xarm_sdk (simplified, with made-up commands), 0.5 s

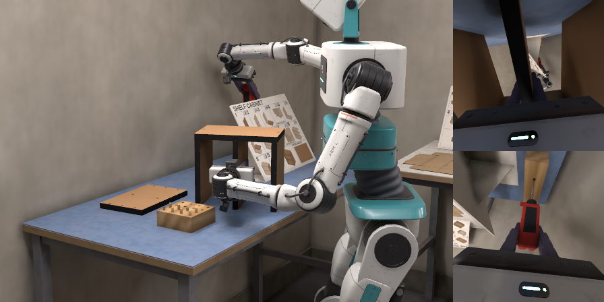R 370 -807 256, -36 -61 -71, 86 -52 1, 42. L 383 -145 125, -16 -99 3, 99 -16 0, 18. Base. Camera 299 1928 605, 6 -98 -21, -100 -6 0
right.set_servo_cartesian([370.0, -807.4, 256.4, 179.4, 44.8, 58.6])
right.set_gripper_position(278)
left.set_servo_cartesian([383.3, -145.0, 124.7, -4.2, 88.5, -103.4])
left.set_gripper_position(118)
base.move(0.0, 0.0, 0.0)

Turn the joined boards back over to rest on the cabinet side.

right.set_servo_cartesian([369.0, -808.5, 237.6, 178.8, 44.5, 58.2])
right.set_gripper_position(214)
left.set_servo_cartesian([383.5, -145.8, 123.8, -110.0, 89.5, -209.3])
left.set_gripper_position(0)
base.move(0.1, 0.0, 0.0)
